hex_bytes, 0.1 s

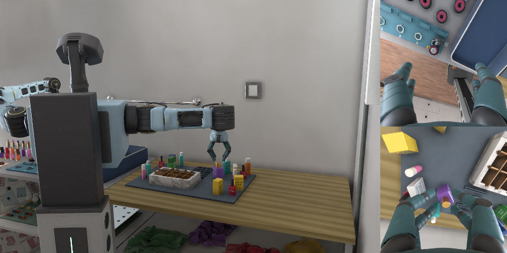R 126 471 1554, -1 100 9, -99 -2 12, 28, tips 19 -22 131, 19 22 131, -19 22 131, -19 -22 131. L -683 344 1690, 0 100 0, 100 0 0, 112, tips 19 66 131, 19 -66 131, -19 -66 131, -19 66 131. Base. Camera 599, 0 20 98, 100 2 0

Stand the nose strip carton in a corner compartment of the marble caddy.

7F373C7FA7F97DE7B6BFC800800800800800800800800800800800800800800800800800800000800800800800800800800800800800800800800800800
